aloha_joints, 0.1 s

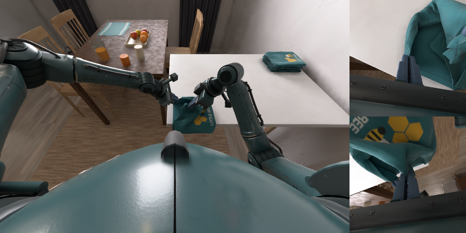R joints 29 13 -21 109 46 -104 -33, 458 -76 878, 16 46 -87, -96 29 -2, 4. L joints 92 24 -120 91 74 -22 -3, 535 -5 837, 35 -53 -77, -94 -20 -29, 3. Torso joints 369. Base. Head 0 54. Camera 102 0 1286, 58 0 -81, 0 -100 0
[1.605, 0.416, -2.097, 1.595, 1.296, -0.387, -0.059, 0.03, 0.498, 0.230, -0.374, 1.895, 0.803, -1.824, -0.577, 0.04, 0.369, 0.000, 0.000, 0.000, 0.001, 0.948]

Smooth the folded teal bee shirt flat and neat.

[1.512, 0.465, -2.014, 1.706, 0.852, -0.496, 0.290, 0.03, 0.498, 0.230, -0.374, 1.896, 0.802, -1.824, -0.576, 0.04, 0.369, 0.000, 0.000, 0.000, 0.001, 0.948]
